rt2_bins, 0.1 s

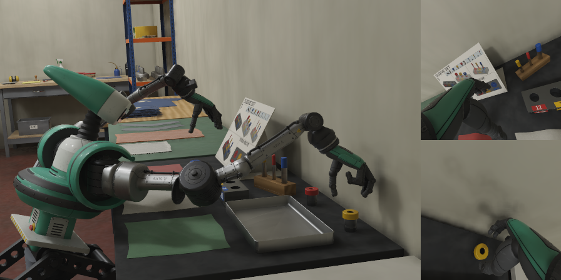R 665 -611 108, -1 0 -100, 81 -58 -1, 62, tips 15 8 124, 24 85 125, 6 86 125, -10 40 66, -21 39 60. L 573 10 215, 0 0 -100, -100 0 0, 96, tips 15 12 123, 21 -106 124, 4 -106 125, -13 -107 122, -28 -104 102. Base. Camera -314 -1609 526, 48 86 -19, 87 -49 -5

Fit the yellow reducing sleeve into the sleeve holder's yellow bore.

0 127 127 125 128 128 128 90 128 128 128 128 128 128 128 128 128 128 128 128 128 128 128 128 128 128 128 128 128 0 128 128 128 128 128 128 128 128 128 128 128 128 128 128 128 128 128 128
